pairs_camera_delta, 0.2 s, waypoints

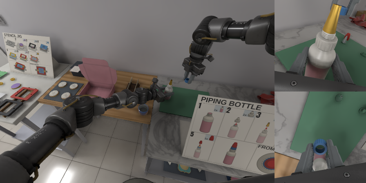R 298 -69 682, 0 69 72, 41 66 -63, 28. L 201 -4 728, 87 -13 48, 44 65 -62, 46. Camera 592, 0 -69 -72

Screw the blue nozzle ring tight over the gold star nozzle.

R: position x=-53 y=-14 z=-28 rotation rx=+0.0 ry=-16.9 rz=-17.7 grip=-4 | L: position x=+0 y=+0 z=+0 rotation rx=-0.1 ry=-0.1 rz=+0.1 grip=-3
